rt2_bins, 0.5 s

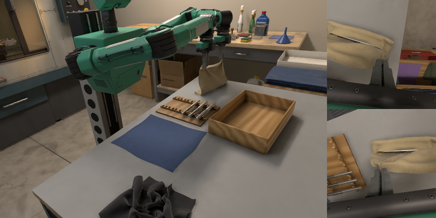R 504 189 171, 0 -1 -100, 24 97 -1, 3. L 544 356 172, 1 -1 -100, 24 97 0, 2. Base. Camera 858 -877 514, -45 76 -48, 87 48 -6

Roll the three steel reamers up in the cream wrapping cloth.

0 97 137 116 128 128 128 245 103 136 118 128 128 128 244 128 128 128
